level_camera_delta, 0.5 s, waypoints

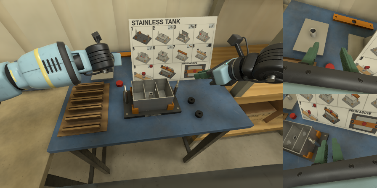R 224 316 362, -42 68 60, 82 0 58, 13. L -144 346 485, -9 63 77, 99 0 12, 53. Base. Head -5 50. Camera 467, 0 77 64, 100 0 0

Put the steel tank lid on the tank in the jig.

R500500500500500500500 L426529554506500501500 B500500500
